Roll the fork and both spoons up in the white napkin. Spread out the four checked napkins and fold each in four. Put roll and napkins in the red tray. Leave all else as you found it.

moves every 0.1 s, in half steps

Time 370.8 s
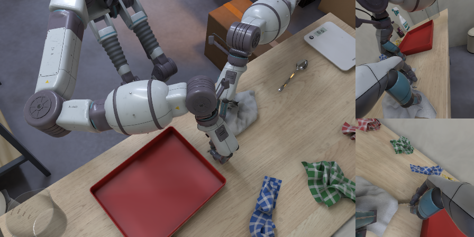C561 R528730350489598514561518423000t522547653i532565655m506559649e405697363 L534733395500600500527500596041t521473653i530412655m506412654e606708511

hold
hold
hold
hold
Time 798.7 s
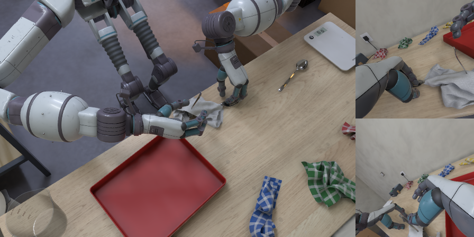C561 R509705372566533568573495432048t521524654i530592654m505592654e344699382 L540732404490599488428501570012t521458654i530426655m506425655e606705510

hold
Lm499499501
hold
hold
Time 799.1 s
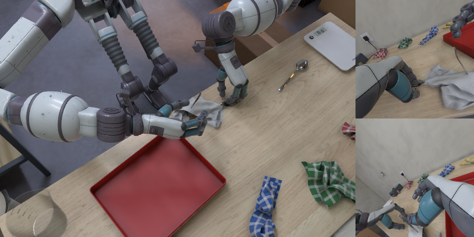C561 R509705372566533568573495432048t521524654i530592654m505592654e344699382 L540732404490599488428501570012t521458654i530426655m506426655e606705510

hold
hold
hold
hold
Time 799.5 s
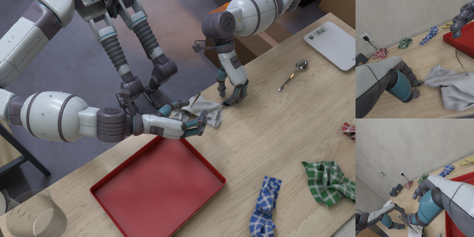C561 R509705372566533568573495432048t521524654i530592654m505592654e344699382 L540732404490599488428501570012t521458654i530426655m505426655e606705510

Li500498500
hold
Lm500498500
hold
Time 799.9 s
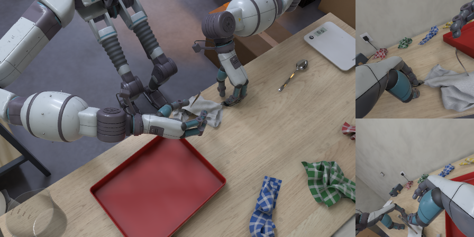C561 R509705372566533568573495432048t521524654i530592654m505592654e344699382 L540732404490599488428501570012t521458654i530426654m505426654e606705509

hold
hold
Li500500501
Lm501499501
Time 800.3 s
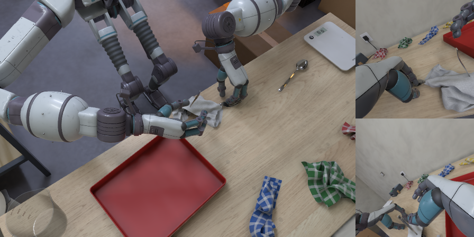C561 R509705372566533568573495432048t521524654i530592654m505592654e344699382 L540732404489599488428501570013t521458654i530425655m506425654e606705510

R500502500500502500500t500502500i500499500m500498500
R497502506500508500500t500506500i500495500m500495500
R495502514502514502500i500492500m500492500
R494500520502518502500t500505500m500495500
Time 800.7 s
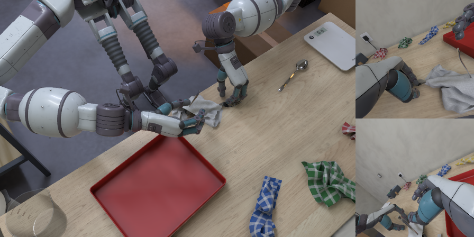C561 R508706373569533565569496428039t521528654i530588655m505588654e342696383 L540732404489599488428501570012t521458654i530426655m506425655e606705510

R494502522502520502500t500505500i500495500m500495500
R496504520502520502500t500505500i500496500m500496500 Lm499500500
R498502518504516502500t500504499i500498500m500499500 Li501500499
R498502518504512502500t501512497i500492498m500496499
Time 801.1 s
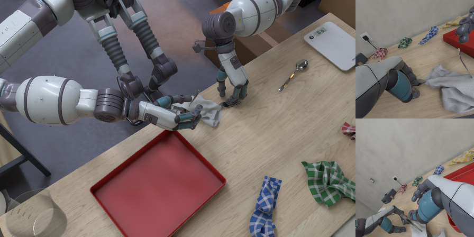C561 R508706377577532555559498419028t521534653i530582655m506582654e338688385 L540732404489599488428501570012t521458654i530426655m506426655e606705510

R498504516502512502500t500502499i500499500m500499500
R502506518502512502500t500506499i500496499m500497499
R504504518502514500500t499495501i500503501m500501500 Li499500500
R511504515m500501501
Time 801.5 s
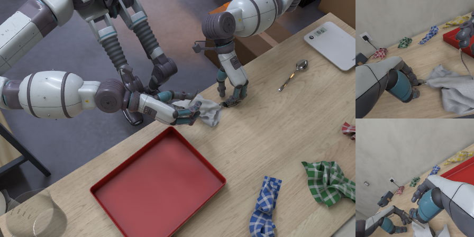C561 R508707380581533549552500414019t522540652i530578654m506580654e337691386 L540732404489599488428500570012t521458654i530426654m506426654e606705510

R515504511500504500500t500495501m500501501
R523508512
R525510512 Li500500501
R523508512 Lm500498501
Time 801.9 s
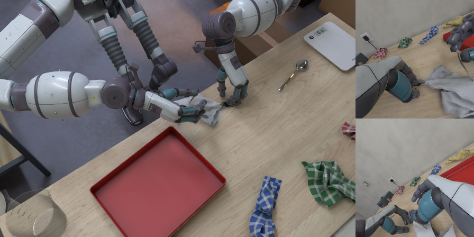C561 R512708383582532548550500414027t523534653i530581654m506581655e340695384 L540732404490599488428501570013t521458654i529425655m506425655e606705510

R519510510 Lm500499500
R516510505t498502500 Lm500501500
Li501503499
hold
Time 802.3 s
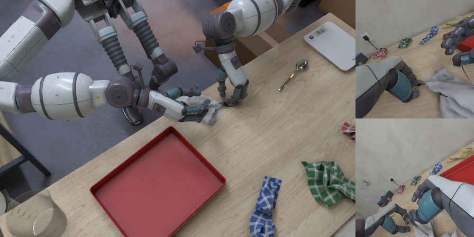C561 R515709384582533548550500414026t521535653i530581654m506581655e343697382 L540732404489599488428501569012t521458654i530426655m506426655e606705510

hold
hold
hold
hold
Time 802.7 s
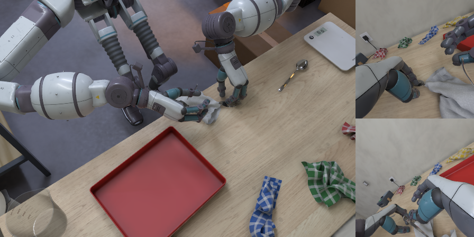C561 R515709384582533547550500413026t521535653i530581654m506581655e343697382 L540732404489599488428501570012t521458654i530427654m506426655e606705510

R498502500
hold
hold
hold
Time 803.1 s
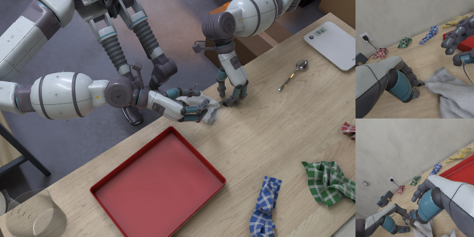C561 R514709384582533547550500413026t521535653i530581654m506581655e343697383 L540732404489599488428501570011t521458654i530427654m506426655e606705510

Li499499501
hold
Li499498501
hold
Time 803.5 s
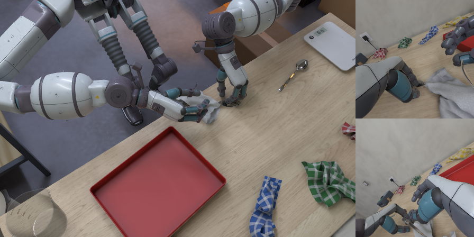C561 R514709384582533547550500413026t521535653i530581654m506581655e343697383 L540732404489599488428501570012t521459654i529427655m506426655e606705510

Li500498500
hold
Li501497500
hold
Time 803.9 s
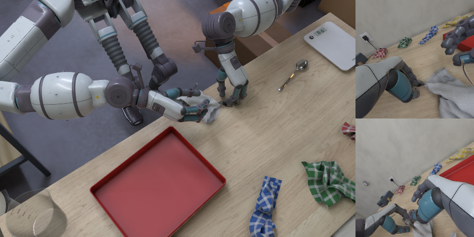C561 R514709384582533547550500413026t521535653i530581654m506581655e343697383 L540732404489599488428500570012t521459654i529427654m506426655e606705510

hold
hold
Li500498501
L500506498502502498500
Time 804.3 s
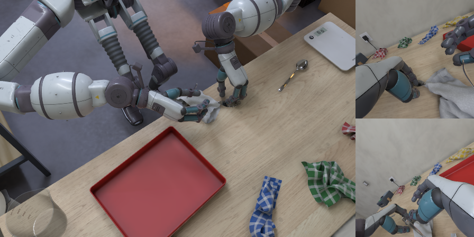C561 R514709384582533547550500413026t521535653i530581654m506581655e343697383 L540732404489599489428500570012t521459654i530426654m506426655e606705510

L500508496502506498500
L505508494504506498500
L515510487504506498500
L526510478504506496500
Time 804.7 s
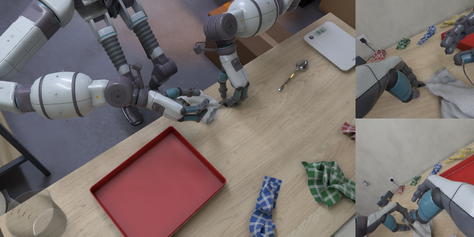C561 R514709384582533547550500413026t521535653i530581654m506581655e343697383 L542732402491599491432501573010t521459654i530429654m506428654e606705509

L537508471502506496500i500495502m500498500
L541510468502506498500i500494502
L543510468504506498500i500493502m500497501
L543510468504506498500m500496501
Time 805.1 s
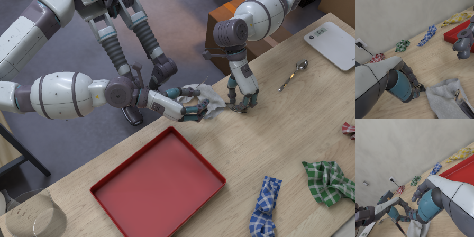C561 R514709384582533547550500413026t521535653i530581654m506581655e343697383 L549732397493599493434501576010t521459654i530428654m506428653e607704510

L541510468502506498500i500493502m500496502
L541510468502506498500
L541510468502506496500t501500499m500497501
L541510468504504496500
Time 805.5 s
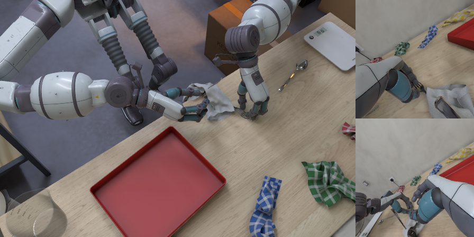C561 R514709384582533547550500413026t521535653i530581654m506581655e343697383 L558732390495600495439501579013t520459653i530425655m506425654e607703509

L541512468504504498500m500498501
L541512468502506498500t501499500
L541512468502506498500i500499500m500499500
L543512468t501495499i500503499m500501499
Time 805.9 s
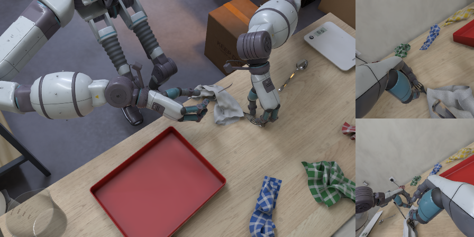C561 R514709384582533547550500413026t521535653i530581654m506581655e343697383 L565732384496600497441500581013t520459653i530426655m506425654e606703508

L541512468t502493498i500505498m500502499
L541512470
L541510470
L543510468i500499501
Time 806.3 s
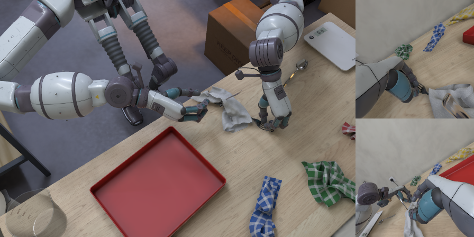C561 R514709384582533547550500413026t521535653i530581654m506581655e343697383 L574733377496600497442500581001t522453651i530432652m506431651e605703505

L541510470
L532510475
L526512480i500497501
L522512484t500501501i500496501
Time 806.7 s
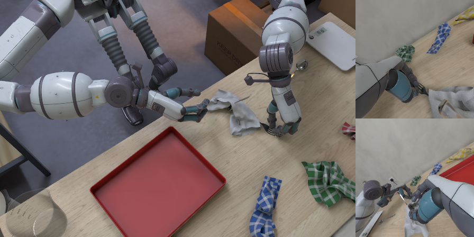C561 R514709384582533547550500413026t521535653i530581654m506581655e343697383 L580733372496600497442500581000t522452651i530434652m506431651e605703503

L519512486t500502501i500495501m500496502
L513512491t500503502i500495502m500495503
Lt500504501i500494502
hold
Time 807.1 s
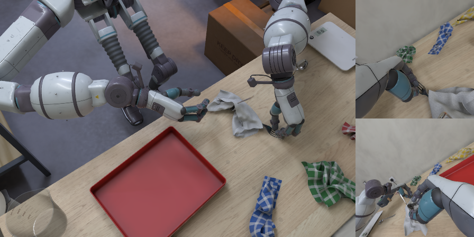C561 R514709384582533547550500413026t521535653i530581654m506581655e343697383 L581733371496600497441500581002t521454652i530433652m506429653e604703502

Li500494502
hold
hold
hold
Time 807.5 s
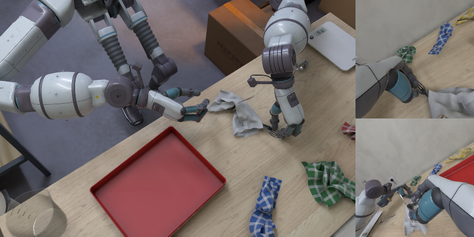C561 R514709384582533547550500413026t521535653i530581654m506581655e343697383 L581733371496600497441500581005t521455652i529432652m506428654e604703503

hold
hold
hold
hold
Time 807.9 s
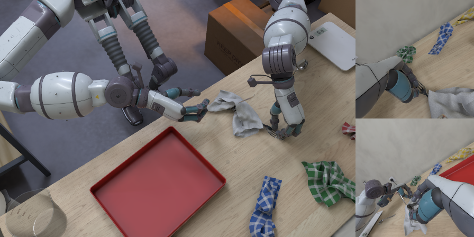C561 R514709384582533547550500413026t521535653i530581654m506581655e343697383 L581733371496600497441500581005t521455652i529432652m506427654e604703503

hold
Lt501500501
Li500496502
hold
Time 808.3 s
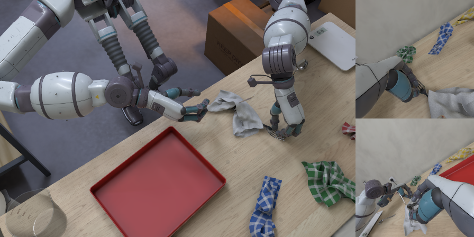C561 R514709384582533547550500413026t521535653i530581654m506581655e343697383 L581733371496600497441500581005t521455653i529432653m506427654e604703503

Lt500501500i500495502
hold
Lt500502500
hold
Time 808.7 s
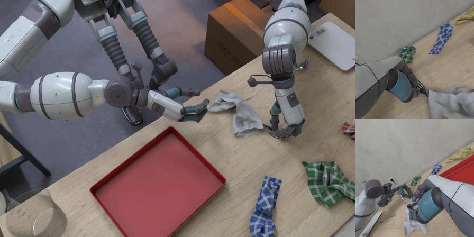C561 R514709384582533547550500413026t521535653i530581654m506581655e343697383 L581733371496600496441500581006t521456652i529432653m506427654e604703503

hold
hold
hold
hold
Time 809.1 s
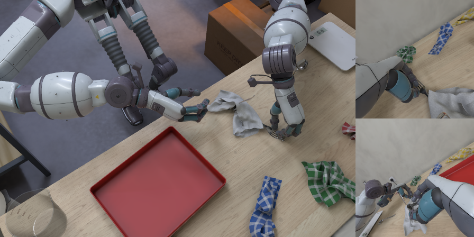C561 R514709384582533547550500413026t521535653i530581654m506581655e343697383 L581733371496600496441500581007t521456653i529432653m506426654e604703503

hold
hold
Lt501501501
hold
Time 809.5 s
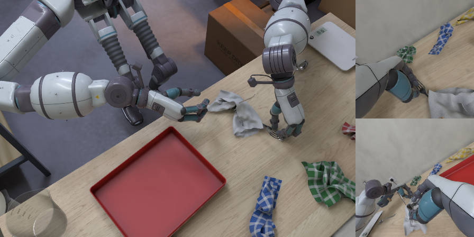C561 R514709384582533547550500413026t521535653i530581654m506581655e343697383 L581733371496600496441500581007t521457653i529431653m506426654e604703503

hold
hold
hold
hold
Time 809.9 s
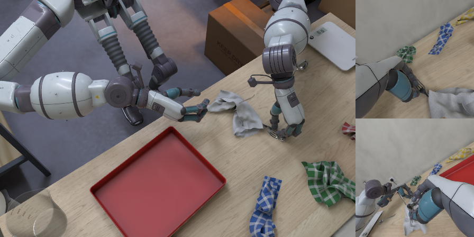C561 R514709384582533547550500413026t521535653i530581654m506581655e343697383 L581733371496600496441500581007t521457653i529431653m506426654e604703503

hold
hold
hold
hold
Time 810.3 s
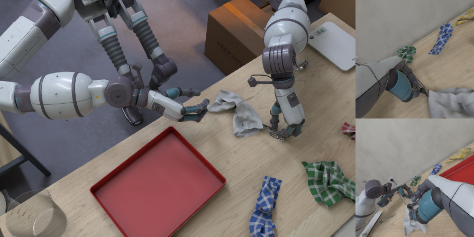C561 R514709384582533547550500413026t521535653i530581654m506581655e343697383 L581733371496600496441500581008t521457653i529431653m506426654e604703503

hold
hold
hold
hold
